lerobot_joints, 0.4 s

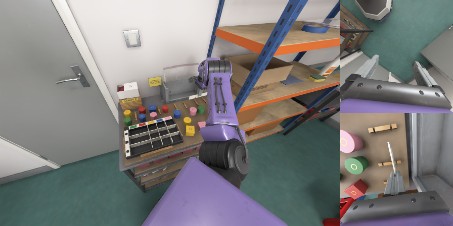R joints 130 49 -38 52 27 -75 80, 376 -750 844, 1 0 -100, 86 -50 1, 2. L joints 165 -14 -38 98 49 -94 -12, 429 401 1100, 0 0 -100, 0 100 0, 94. Torso joints 663. Base. Head -50 47. Camera 101 -63 1379, 44 -53 -73, -77 -64 0
{"right_j1.pos": 130.3, "right_j2.pos": 48.7, "right_j3.pos": -38.0, "right_j4.pos": 51.7, "right_j5.pos": 26.7, "right_j6.pos": -74.7, "right_j7.pos": 79.9, "right_grip.pos": 2, "left_j1.pos": 164.8, "left_j2.pos": -13.7, "left_j3.pos": -38.3, "left_j4.pos": 98.4, "left_j5.pos": 48.5, "left_j6.pos": -93.8, "left_j7.pos": -11.9, "left_grip.pos": 100, "t1.pos": 662.7, "forward.pos": 0.0, "left.pos": 0.0, "turn_left.pos": 0.0, "pan.pos": -50.5, "tilt.pos": 46.5}

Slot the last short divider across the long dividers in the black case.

{"right_j1.pos": 146.0, "right_j2.pos": 32.1, "right_j3.pos": -42.3, "right_j4.pos": 81.8, "right_j5.pos": 19.6, "right_j6.pos": -61.8, "right_j7.pos": 66.9, "right_grip.pos": 0, "left_j1.pos": 164.8, "left_j2.pos": -13.7, "left_j3.pos": -38.3, "left_j4.pos": 98.4, "left_j5.pos": 48.5, "left_j6.pos": -93.9, "left_j7.pos": -11.9, "left_grip.pos": 100, "t1.pos": 662.7, "forward.pos": 0.0, "left.pos": 0.0, "turn_left.pos": 0.0, "pan.pos": -50.5, "tilt.pos": 46.5}
